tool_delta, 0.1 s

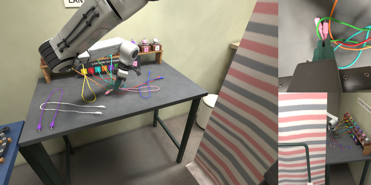R -127 441 702, -37 93 -6, -16 0 99, 3. Base. Camera 1309, 1 56 83, 100 -1 0

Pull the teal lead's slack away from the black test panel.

R489486484498500505497
